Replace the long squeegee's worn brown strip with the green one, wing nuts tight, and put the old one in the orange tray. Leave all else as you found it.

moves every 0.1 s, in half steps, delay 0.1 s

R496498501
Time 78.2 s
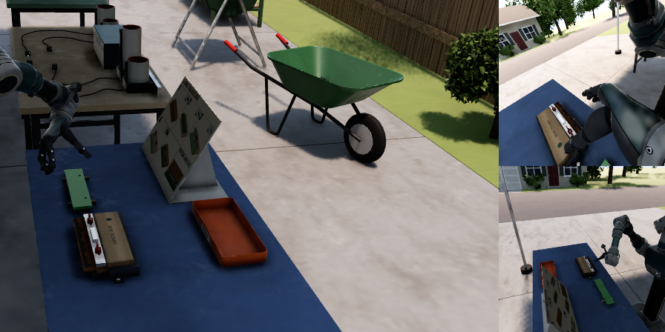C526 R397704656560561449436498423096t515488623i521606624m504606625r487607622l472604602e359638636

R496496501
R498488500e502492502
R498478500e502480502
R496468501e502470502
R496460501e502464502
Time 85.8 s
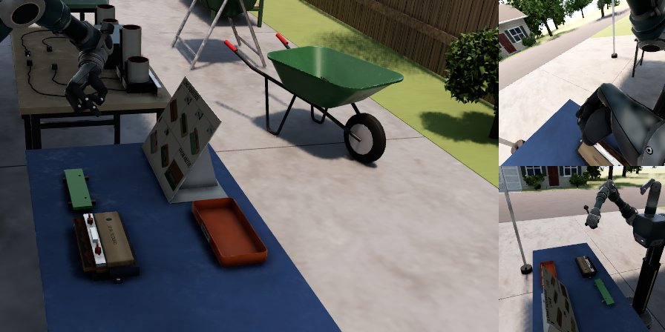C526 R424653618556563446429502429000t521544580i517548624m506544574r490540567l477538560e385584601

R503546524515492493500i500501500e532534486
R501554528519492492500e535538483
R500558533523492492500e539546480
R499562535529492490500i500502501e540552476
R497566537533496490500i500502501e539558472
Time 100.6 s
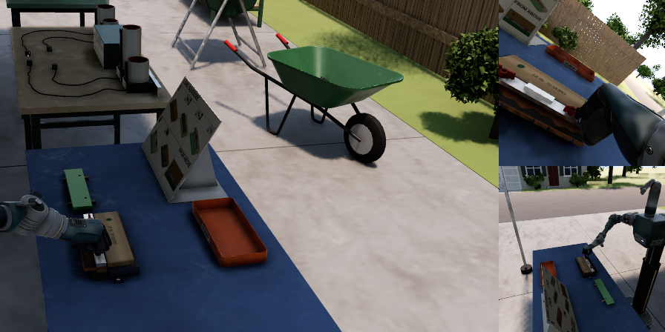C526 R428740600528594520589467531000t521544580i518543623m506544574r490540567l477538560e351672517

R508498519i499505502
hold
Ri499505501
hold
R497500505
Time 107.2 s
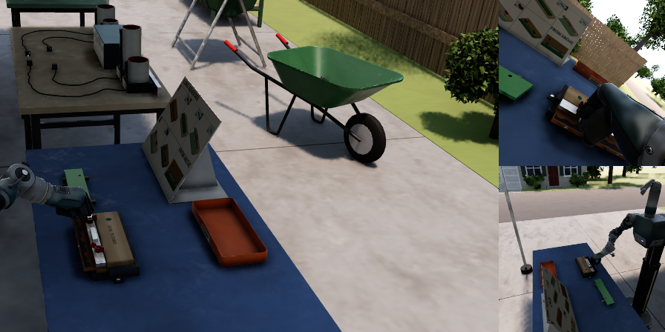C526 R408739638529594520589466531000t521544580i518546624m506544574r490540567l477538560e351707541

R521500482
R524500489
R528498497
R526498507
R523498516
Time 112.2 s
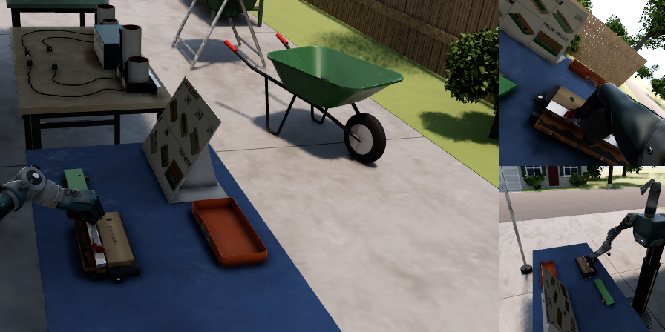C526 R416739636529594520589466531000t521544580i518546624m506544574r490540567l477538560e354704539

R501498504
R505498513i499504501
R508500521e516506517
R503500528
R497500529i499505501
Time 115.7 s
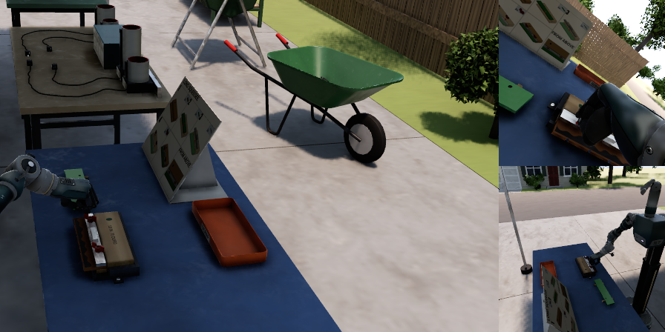C526 R411735644527594519589468533000t521544580i517547624m506544574r490540567l477538560e355709546

R507478495483474516500i500502501e554454486
R505484495483472516500i500502501
R505490495483472516500
R505490495483474517500
R505492493483474517500
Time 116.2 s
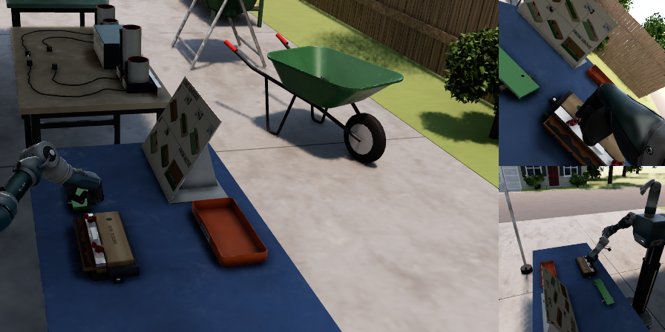C526 R412731642510599508581487558000t521544580i518548625m506544574r490540567l477538560e369698543

R505492493485474515500
R502494498492484510500
hold
R496500501
R498500500500500500500
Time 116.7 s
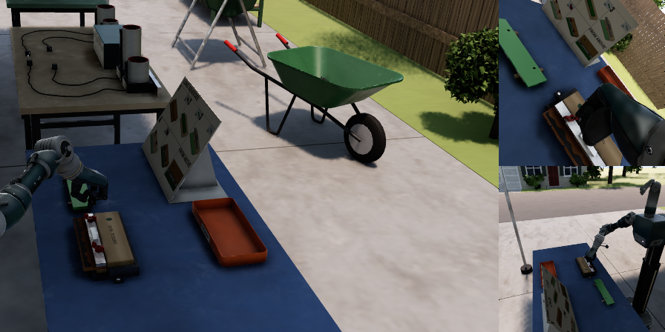C526 R413729641500600500572500569000t521544580i518548625m506544574r490540567l477538560e375692544

hold
hold
hold
Rt500500508i499509502m500500504
Rt498491529i500525504m499505522
Rt495467543i503545503m499528544l501500500
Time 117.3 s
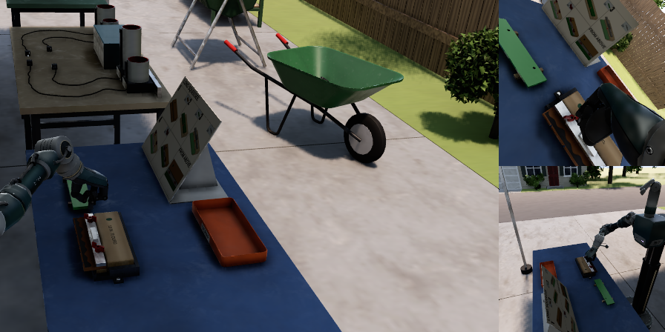C526 R413729640500600500572500569000t521544584i517551626m506543577r490540567l477538560e375692543

Rt495449534i504549498m500552544
Rt496454516i505533497m501552527
Rt498472501i504520496m501538508
Rt499488498i503510497m501518500
Rl501501500
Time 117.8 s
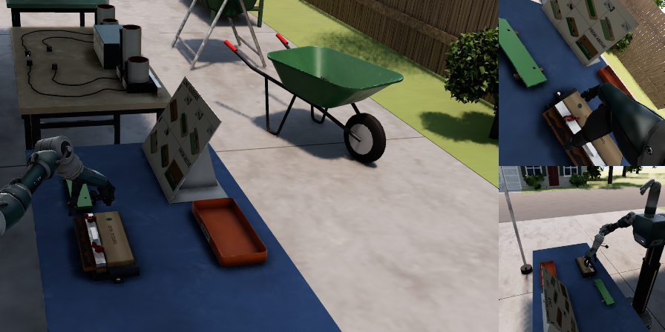C526 R413729640500600500572500569096t515491624i523602626m506602626r490540567l478538560e375692543

hold
R496500501500498500500t500504501i500498500m500497500
R496500501500484498500t500510501i500493500m500491500
R498502500502470498500t500515501i500490500m500487500
R498504500504462497500t500513500m500487500
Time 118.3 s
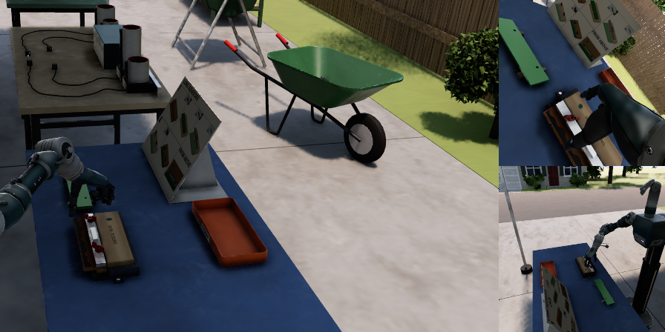C526 R413730640501600500566499575089t515495624i523597627m506600625r490540567l479539560e375692543

R498506500504462497500t500512500i500492499m500487500
R498506500502470498500t500513500i500489500m500488500
R498508500502480500500t500514500i500488500m500488500
R496508501502488500500t500513500i500488500m500488500
R496506501500492500500t500510500i500488500m500488500
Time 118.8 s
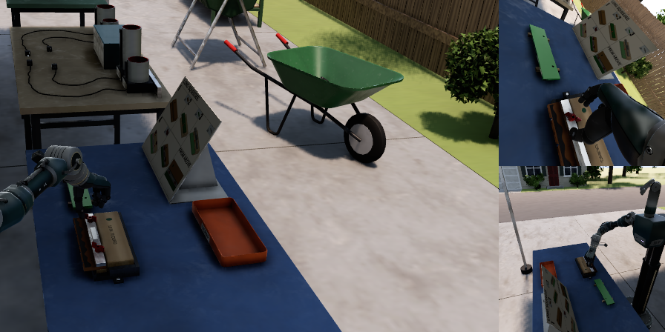C526 R413732640502600503544497590051t515515624i523581626m506580625r490540567l479539560e376687539

R498504500t500505500m500493500
R498504502500498500500i500498500m500498500r500500499l500500499
R496504503t500499500i500498500m500499500l500499500
R496506501t500501500
Rt500505499i500495499m500497499r500500499l500500499
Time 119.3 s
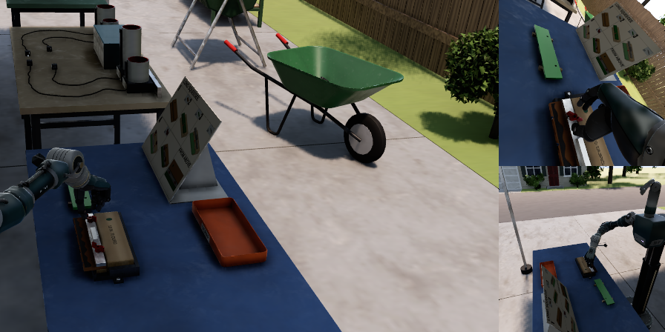C526 R413733640502600503541497591035t515522624i523572626m506572625r490540566l479539559e376687539

R498504500t500502500i500498500m500498500r500500501l500501500
R498506502t500503500i500498500r499500500
R496506503t501508498i500496499m500496499r500500498l500500499
R496504501t500501500i500499500m500499500r500501500l501500500
R496504501t500506499i500497499m500497499r500500499l501500499
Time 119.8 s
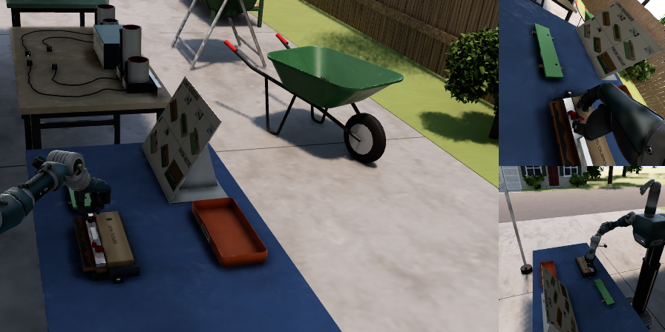C526 R413735640502600503541497591024t516529623i523567625m506568624r490540565l478539559e375687539

R498506500t499496501i500502501m500501501r500500501l500500501
R498506502
R498508502r500500501
R498512500t500501500i500498500m500498500
R498510500t500504500i500494500m500495500
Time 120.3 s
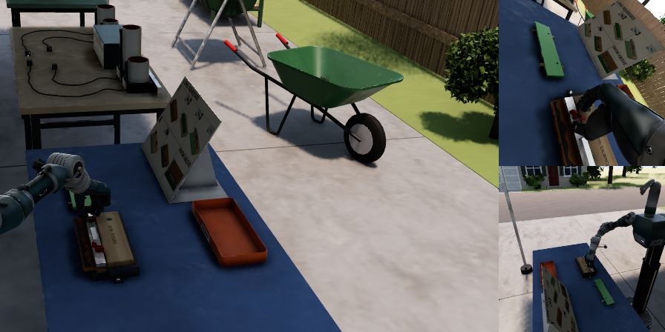C526 R413737640502600503542497591027t515526624i523568626m506568625r490540566l478539559e375688539

hold
R496502503t500504500i500495500m500495500
Rt500503500i500494500m500495500
Rt500503500i500494500m500495500
Rt500503500i500494500m500495500
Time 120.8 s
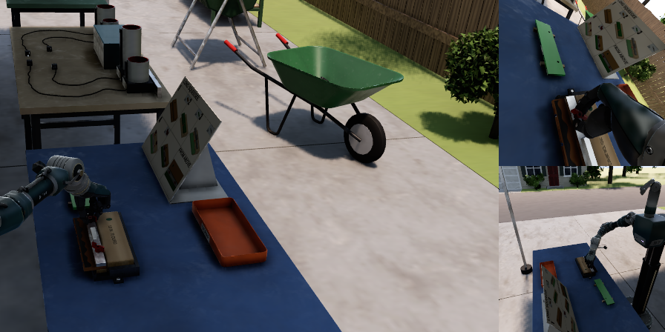C526 R413738640502600503542497591014t515531624i523560626m506560625r490540566l478539559e375688539

Rt500503500i500499499m500495500
R498500500t500504500i500500499m500499500
Rt500503499i499495499m500498499
Rt501509497i499492498m500496497r500500497l501500498
Rt501510497i499490498m500494497
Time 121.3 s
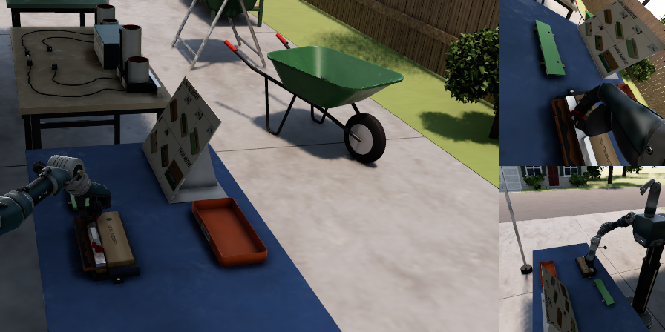C526 R413738640502600503541497591010t515534624i524558626m506558626r490540566l478539559e375688539

Rt501511497i499491497r500500497l501501497
R498498500500492500500t501511496i498492497m499494497r500500497l501500497
R498496500500480500500t501513496i498492497m499493497r500500497
R498496500500470500500t501511496i498493497r500500497l500500498
R498496500500466500500t502513496i498492497r500500497l500500498
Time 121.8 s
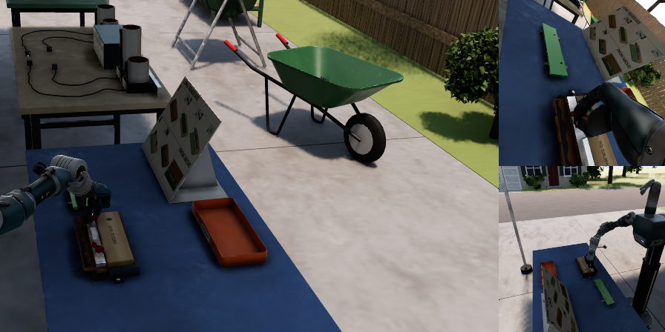C526 R413738640501600503533496594008t515534624i524556626m506557625r490540561l479539555e375687539

R498496500500474500500t502515495i498491497m500492497l500500498
Rr500501497l500501498
R498498500500496500500t501510497i498494498m500495498l500501498
hold
Rr500501499l500501499
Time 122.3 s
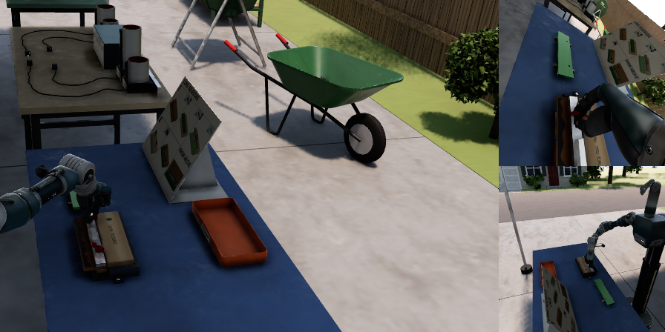C526 R413737640501600504518496598008t515534624i524556626m507557625r490541557l479541552e378685540

Rl500501499
hold
Rr499501499
R496502501
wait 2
Rt502512496i499493497m499494497r500501500
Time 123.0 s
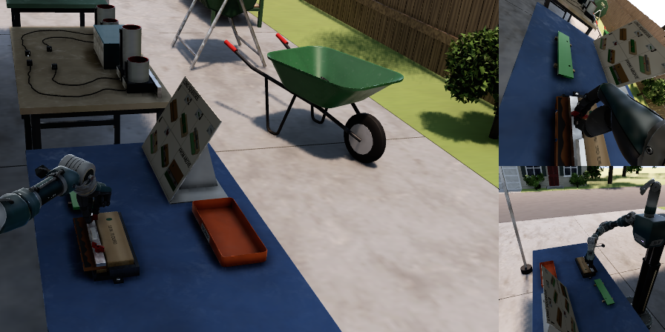C526 R413738640501600504518496598008t515534624i524556626m507557625r490542556l478542551e378685540

Rt502514495i499492497
R498498500t502516495m499493497
R498484500i498492497
R501470504500504498500t502515495
R511466514505512493500t502510497i498494498m500495498
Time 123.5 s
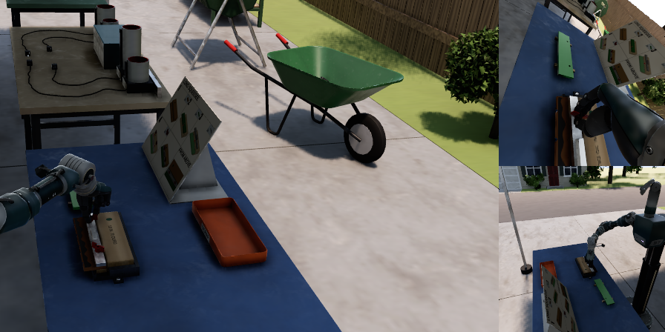C526 R413737640501600504518496598007t515535624i524556626m506557625r490543556l478542551e378685540

R523474522510520488500
R530484529513526485500
R530490531513530485500t501510497
R533494532513532485500t501511496m500495497
R535498534512532488500t501513496i498492497m500494497
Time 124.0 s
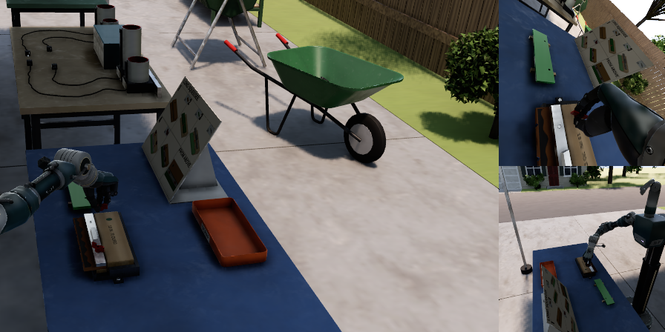C526 R420731646512599511535486592008t515534624i524556626m506557625r490543556l478542551e377688541

R539498535509534492500t501514495i498491497m500493497
R540500537506536497500t501515495e504544552
R542502539502536502500e512538563
R542504539499534506500t502515495
R542504537496534513500
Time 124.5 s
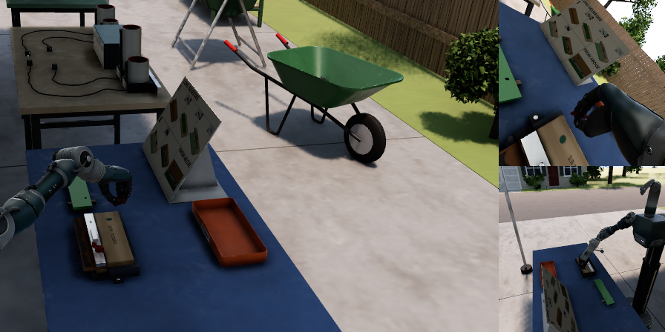C526 R431731655520597512561478576007t515534624i524556626m507557625r490543556l478542551e377700554

R539508535495532515500
R537514534495530515500
R534522530495528515500
R525532522496520513500
R515538513497512507500
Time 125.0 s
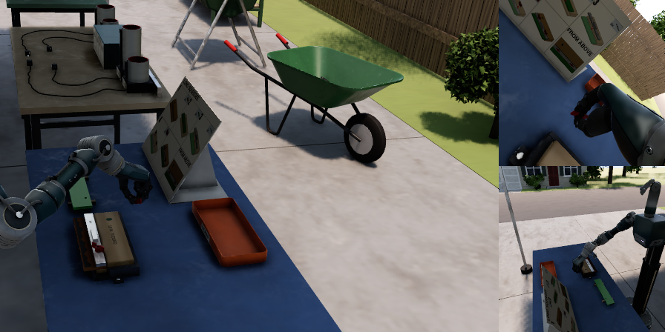C526 R442735664508600504583491555007t515534624i524556626m507557625r490543556l478542551e383705574

R505544505498506502500
R499546504
R496542501
R496534501
R498520500
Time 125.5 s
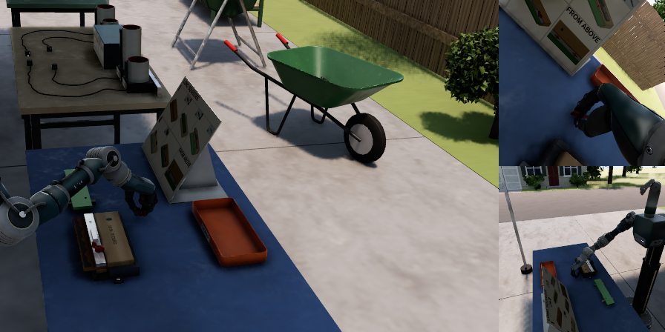C526 R444746665505600503586495551007t515534624i524556626m507557625r490543556l478542551e381708578

hold
hold
hold
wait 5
R498500502500502500500
R499504504
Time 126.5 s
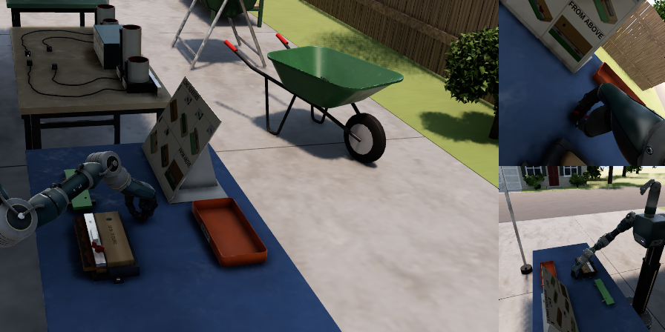C526 R444749665505600503586494551007t515534624i524556626m507557625r490543556l478542551e381708578

R498506502
R498506500
R498504500
R498506500
R498500500
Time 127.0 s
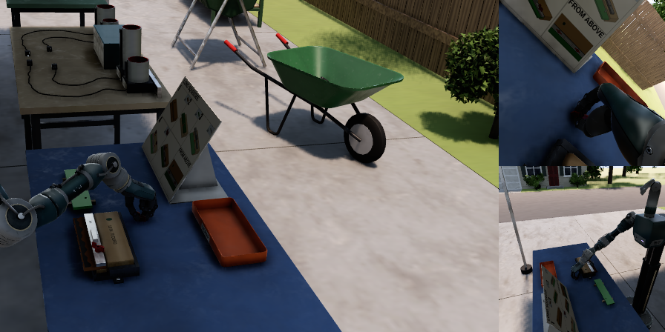C526 R444750666505600503586494550007t515534624i524556626m507557625r490543556l478542551e380709579

hold
hold
hold
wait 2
Rt502511497i499494498m499494498
Rt500503499i500498499m500498499
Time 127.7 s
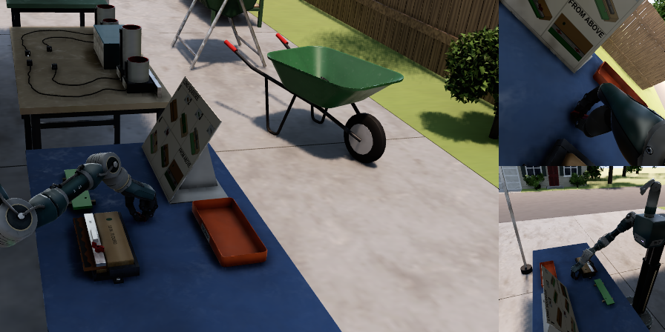C526 R444750666505600503586494550007t515535624i524556626m507557625r490543556l478542551e380709579

Rt500499500i500501500m500501500
Rt500498500i500501500m500501500
R498498500t500498500i499502500m500502500
Rt500497500i499502500m500502500
R498496502t500493500i500508499m500508499r500499502l500499501
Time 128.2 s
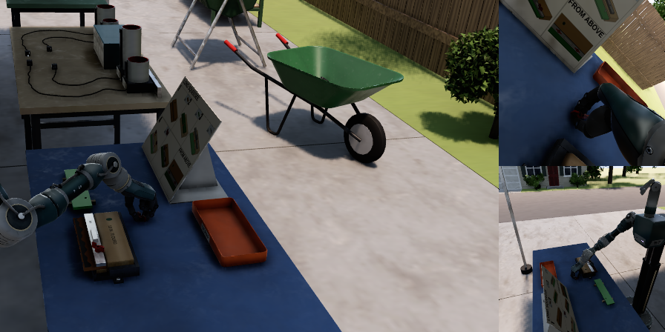C526 R444750666505600503586495550012t515532624i524559626m506559626r490543556l478542551e380709579

R496492503500500500500t500489500i500510499m500509499l500499504
R496476503t500493501m500507500r500498506l500499503
R498460500t500498500i500504500r500499504l501499505
R498444500t500502500
R495436497500498500500t500502500r500500502l500500503
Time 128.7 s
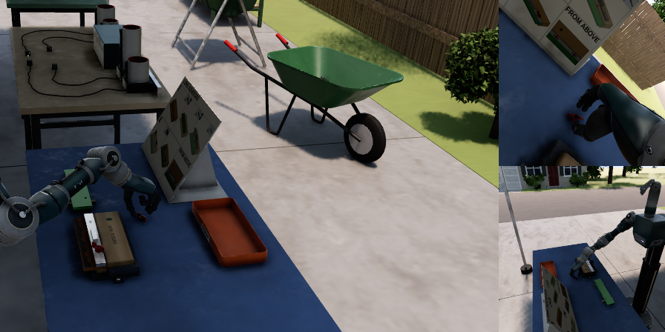C526 R444744666505600503586495550030t515524624i524569625m506568625r490541561l478540556e381708579

R490436481501496496500r500500502l500500502
R484444460502492489500r500500502
R475458433503488483500r500500502
R469470412504482481500r500500502l501500501
R462484399504480481500
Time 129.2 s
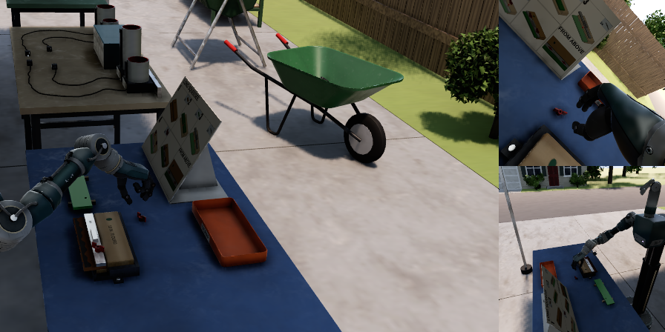C526 R441730655514599506582486556028t515525624i524569625m506569625r490541564l478540558e381704568

R461490393503478483500e448444363
R461494393500478492500r500499501l500499501e453420369
R466496395496478503500
R468498396492478514500
R470500398490480520500
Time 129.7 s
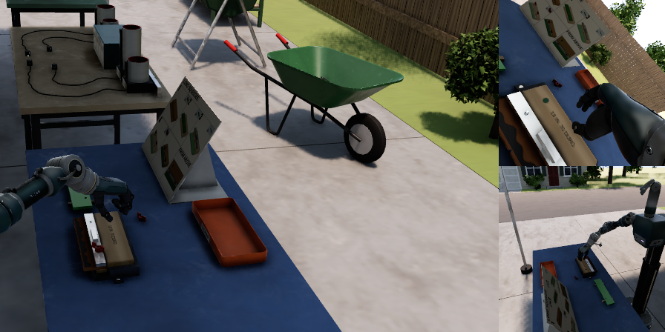C526 R432727626519598509568480571028t515525624i524569625m506569625r490540566l479539560e369688534

R475502411490482522500
R480504426492486520500
R486508448492490514500
R490512467496494509500
R493510485
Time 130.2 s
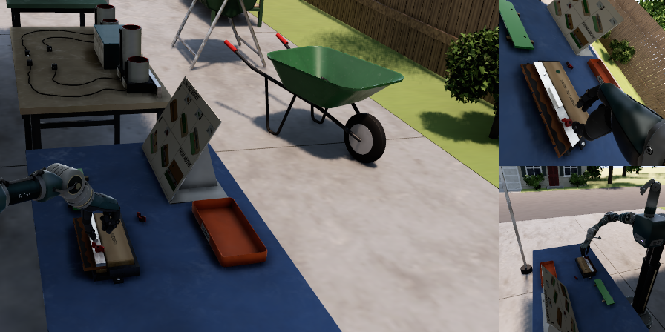C526 R426729606503600503559495580028t515525624i524569625m506569625r490540566l479539560e364665520

R495504497
R496500503498500500500
hold
hold
R496512501500496500500
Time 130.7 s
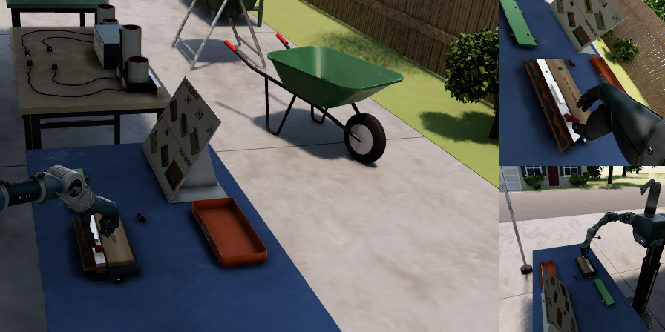C526 R426730605502600502559497581028t515525624i524569625m506569625r490540566l479539560e363664520

R494526501500492500500
R494530501500492500500
R496526501500494500500
R496520501500496500500
R498514500t500502500i500498500m500497500
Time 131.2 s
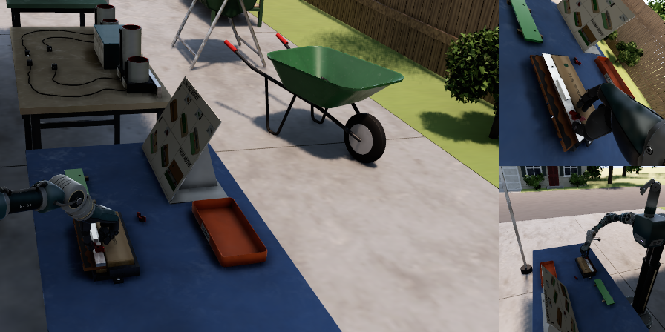C526 R425736605501600503554497584028t515525624i524569625m506569625r490540566l479539560e364666521

R498508502t500504500i500495500m500495500
R496504503t500504500m500495500
R496502503t500504500i500495500m500495500
Rt500504500i500495500m500495500
R498500500i500495500m500495500
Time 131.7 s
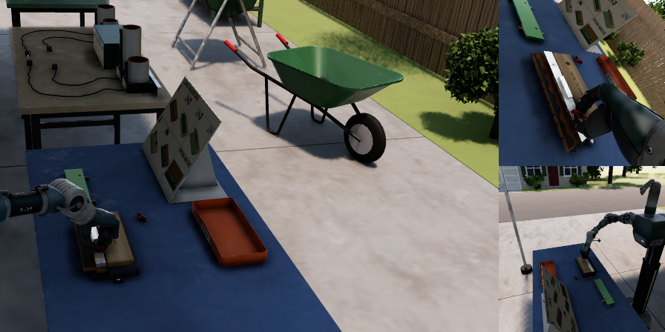C526 R425738605501600503554497584018t515530624i524563625m506562626r490540566l479539560e364668521

Rt500504500i500495500m500494500
Rt500504500i500495500m500494500
Rt500504500i500495500m500499500
Rt500505498i499497499m500497498r500500499l500500499
Rt501512496i499495497m499494496r500500497l501500497
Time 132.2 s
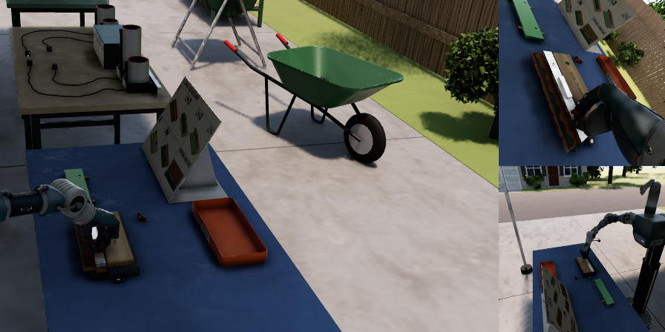C526 R425738605501600503554497584010t515533625i524558626m507558626r490540566l479539560e364668521

Rt501514495i498494497m499492496
Rt501511497i499495498m499494497r500500497l501501497
R496498503500492498500t501510497m500495498r500500497l501501497
R496498503500480498500i499494498
R498496502500470500500r500500497l500500498
